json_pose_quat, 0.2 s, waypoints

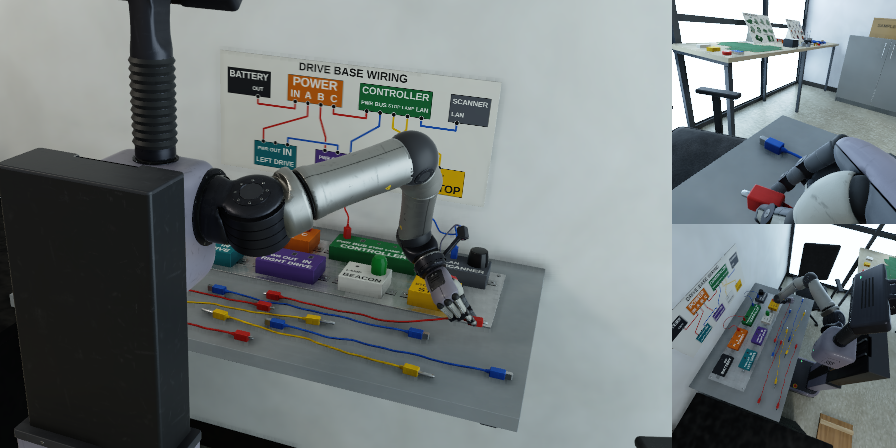R 391 -472 50, 10 -68 -73, -99 -17 2, 2, tips 13 29 104, 13 50 105, 6 38 53, -8 36 48. Base. Camera -859 -579 735, 88 28 -38, 32 -95 5
{"arm": {"position": [0.391, -0.472, 0.050], "rotation": [0.246, 0.712, -0.597, 0.275], "gripper": 0.002, "thumb": [0.013, 0.029, 0.104], "index": [0.013, 0.050, 0.105], "middle": [0.006, 0.038, 0.053], "ring": [-0.008, 0.036, 0.048]}, "base": [0.000, 0.000, 0.000]}

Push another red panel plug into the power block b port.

{"arm": {"position": [0.400, -0.431, 0.077], "rotation": [0.184, 0.794, -0.515, 0.264], "gripper": 0.000, "thumb": [0.017, 0.053, 0.093], "index": [0.017, 0.026, 0.094], "ring": [-0.008, 0.035, 0.048]}}
